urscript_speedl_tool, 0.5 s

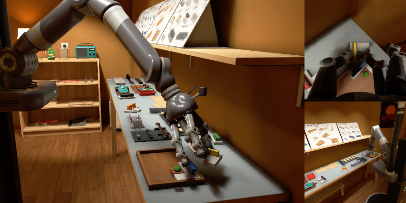R 160 322 771, 52 77 -37, -54 -3 -84, 7, tips 0 -17 175, 30 95 176, 0 14 177, -30 95 176. Base. Camera 419, 0 24 97, 100 -1 0

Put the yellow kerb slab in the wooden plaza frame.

speedl(in_tool([-0.082, 0.051, -0.065, -0.58, -0.04, 0.67]), a=5)
rq_move(255)
set_thumb([0.000, 0.000, 0.000])
set_index([0.000, 0.000, 0.000])
set_middle([0.000, 0.000, 0.000])
set_ring([0.000, 0.000, 0.000])
set_base([0.000, 0.000, 0.000])
